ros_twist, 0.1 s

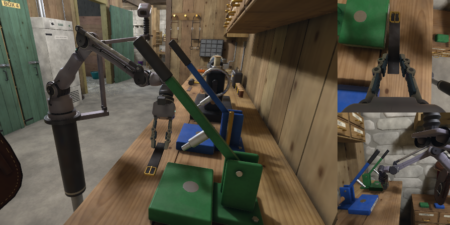R 557 262 78, 43 -37 -82, -65 -76 1, 31. Camera 1074 -31 409, -80 50 -34, 52 85 3

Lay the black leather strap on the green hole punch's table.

twist: {linear: {x: 0.229, y: 0.014, z: 0.010}, angular: {x: 0.03, y: 0.00, z: 0.33}}
gripper: {position: 0.000}
